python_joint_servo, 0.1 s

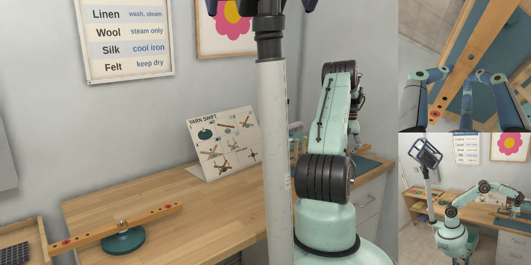R joints 65 47 66 7 69 -69, 250 -550 115, -4 8 -100, 100 2 -4, 19, tips 0 -30 146, 6 10 141, -4 10 141. Torso joints 284. Base. Camera -417 596 618, 81 -49 -31, -53 -85 -4
arm.servo_j([1.129, 0.814, 1.156, 0.118, 1.213, -1.200])
arm.gripper.move(0.019)
arm.move_thumb(0.000, -0.030, 0.146)
arm.move_index(0.006, 0.010, 0.141)
arm.move_middle(-0.004, 0.010, 0.141)
torso.move(0.284)
base.move(0.000, 0.000, 0.000)

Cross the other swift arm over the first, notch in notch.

arm.servo_j([1.037, 0.702, 1.301, 0.123, 1.169, -1.114])
arm.gripper.move(0.004)
arm.move_thumb(0.000, 0.002, 0.130)
arm.move_index(-0.015, -0.009, 0.121)
arm.move_middle(0.017, -0.011, 0.119)
